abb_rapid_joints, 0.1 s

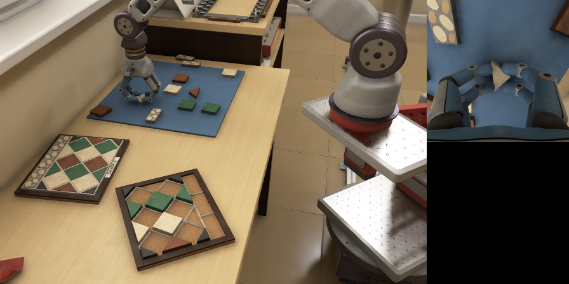R joints 46 52 83 0 45 -10, 764 -466 13, -1 0 -100, 81 -58 -1, 13, tips 18 -15 130, 18 14 131, -18 14 131, -18 -14 131. Torso joints 317. Base. Camera 1085 645 670, -37 -72 -59, -89 46 0
MoveAbsJ [45.6,52.4,83.1,-0.4,44.8,-9.6], vmax, fine, tool0;
g_MoveTo 12.8;
Set_thumb [18.4,-15.0,129.9];
Set_index [18.4,13.8,130.9];
Set_middle [-18.4,13.8,130.6];
Set_ring [-18.4,-13.5,130.6];
Set_torso [317.2];
Set_base [0.0,0.0,0.0];

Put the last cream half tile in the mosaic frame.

MoveAbsJ [45.7,52.3,83.1,-0.4,44.9,-9.7], vmax, fine, tool0;
g_MoveTo 0.0;
Set_thumb [18.4,-14.2,129.4];
Set_index [18.4,8.5,127.9];
Set_middle [-18.4,9.0,128.1];
Set_ring [-18.4,-8.5,128.2];
Set_base [0.0,-0.1,0.0];
